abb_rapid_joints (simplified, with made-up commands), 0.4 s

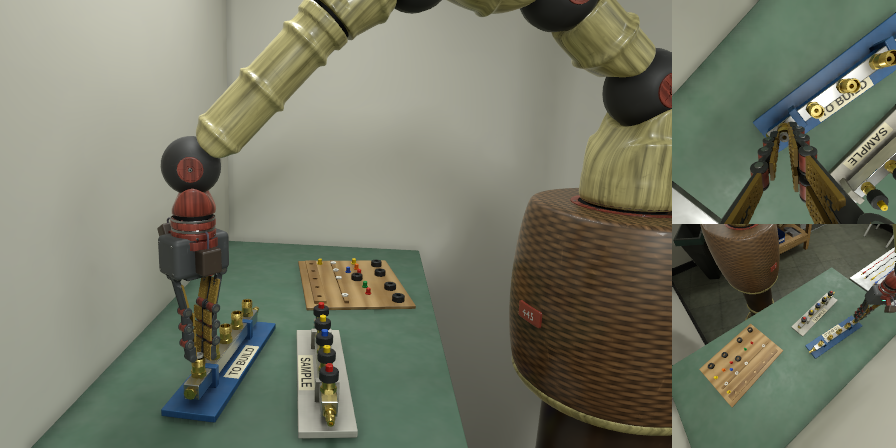R joints 4 52 24 61 0 43 -124, 751 -46 937, -1 0 -100, -86 -51 1, 12. Torso joints 410. Base. Camera 771 769 1333, -27 -93 -24, -96 27 3
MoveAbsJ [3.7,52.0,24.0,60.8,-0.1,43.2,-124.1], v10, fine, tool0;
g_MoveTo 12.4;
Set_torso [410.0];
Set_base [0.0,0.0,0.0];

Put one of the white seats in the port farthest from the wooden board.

MoveAbsJ [3.7,52.1,23.9,60.7,-0.1,43.3,-124.0], v10, fine, tool0;
g_MoveTo 27.4;
Set_base [0.0,-0.2,0.0];
